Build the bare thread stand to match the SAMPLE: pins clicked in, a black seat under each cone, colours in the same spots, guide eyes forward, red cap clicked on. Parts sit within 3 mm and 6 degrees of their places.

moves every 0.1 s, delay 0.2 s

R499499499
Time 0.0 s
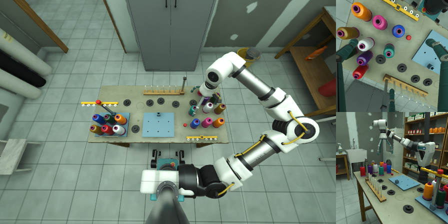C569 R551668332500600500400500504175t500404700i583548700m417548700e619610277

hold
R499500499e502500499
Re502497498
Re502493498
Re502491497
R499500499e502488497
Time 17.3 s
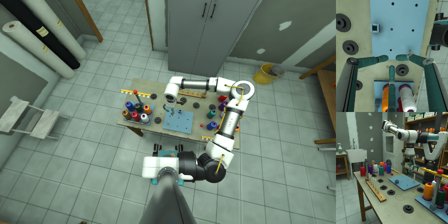C569 R508723346500600498436499423022t500483699i515509699m485508699e590627325

R517497562
R517497562502500500500
R517498562
R517497563e488511508
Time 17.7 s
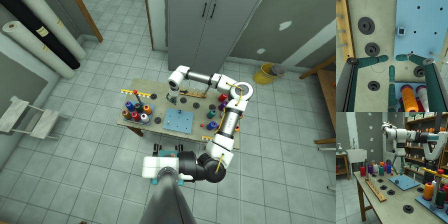C569 R514722367500600499436499423022t500483699i515509699m485508699e590630326

R517497562e485510509
R517497560e480510511
R516498556
R513500549
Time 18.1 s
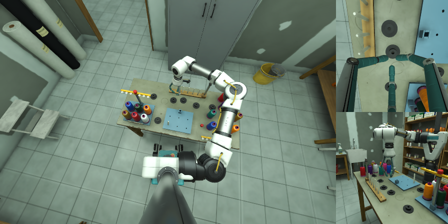C569 R520722389500600499436499423022t500483699i515509699m485508699e584634329

R510501540
R507504528
R504506517
R502506508
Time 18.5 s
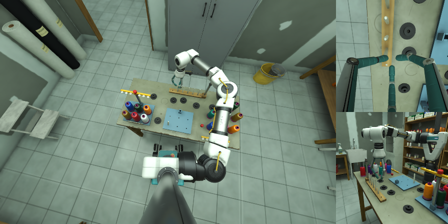C569 R525722404500600499436499423022t500483699i515509699m485508699e577638332

hold
R499501500501500500500
hold
hold
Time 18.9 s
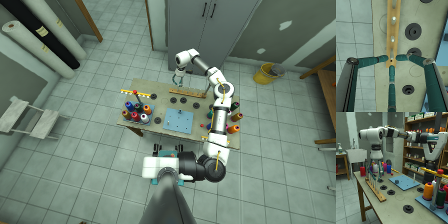C569 R526724406500600500436500423022t500483699i515509699m485508699e575639332

hold
R499506498
R499515498
R499528498
R499537499
R498540499
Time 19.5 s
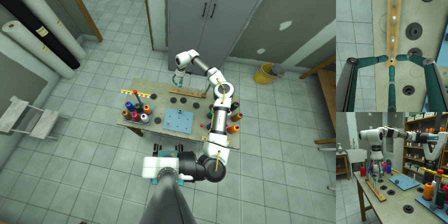C569 R526727406500600500436500423022t500483699i515509699m485508699e576642333

R498537499
R498527499
R499518499t500503500i498499500m502499500
R499510499t500505500i496498500m504498500
